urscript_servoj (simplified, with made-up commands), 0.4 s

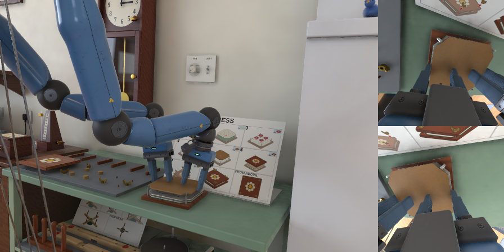R joints 25 10 90 10 -105 -28, 454 -348 797, -2 20 -98, 8 -98 -20, 48. L joints -49 33 55 7 -79 53, 444 -236 797, 2 -20 -98, 9 -98 20, 48. Torso joints 687. Base. Camera -422 -801 1105, 87 47 -12, 48 -88 5
right: servoj([0.4394, 0.1714, 1.5653, 0.1820, -1.8348, -0.4834])
right: rq_move(126)
left: servoj([-0.8471, 0.5706, 0.9615, 0.1207, -1.3702, 0.9229])
left: rq_move(126)
set_torso([0.687])
set_base([0.000, 0.000, 0.0000])

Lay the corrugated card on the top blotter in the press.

right: servoj([0.4474, 0.1720, 1.5189, 0.1851, -1.7958, -0.4990])
right: rq_move(129)
left: servoj([-0.8435, 0.5680, 0.9215, 0.1276, -1.3187, 0.9117])
left: rq_move(129)
set_base([0.000, 0.000, -0.0004])
